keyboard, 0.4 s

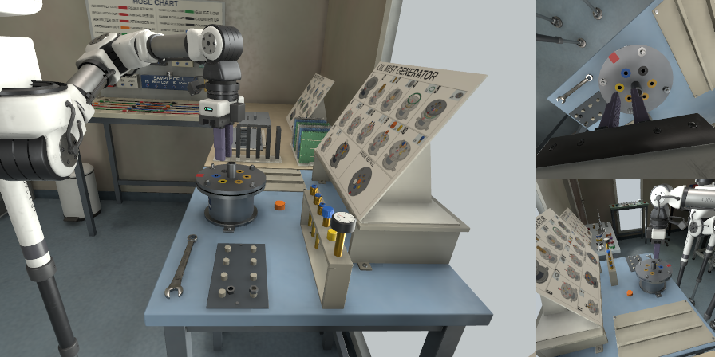R -88 223 640, 1 100 0, 37 0 93, 20. Camera 1237, 2 40 92, 100 -5 0

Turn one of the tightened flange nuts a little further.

> a26 f16 s29 q42
